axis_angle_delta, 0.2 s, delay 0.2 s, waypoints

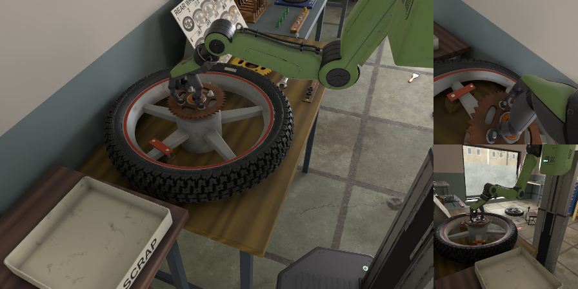R 562 -211 176, 1 3 -100, 98 -20 0, 30, tips 11 17 124, 15 81 125, 7 43 74, -10 40 66. Base. Camera 272 550 777, 19 -69 -70, -97 -22 -6

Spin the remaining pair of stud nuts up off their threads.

position: -1.6 1.4 -0.1; rotation: -0.87 0.21 -0.45 0.5; gripper: 3.2; thumb: 0.8 -0.3 0.1; index: 0.1 -0.1 0.0; middle: 0.0 0.0 0.0; ring: 0.0 0.0 0.0
base: 0.0 0.0 0.1
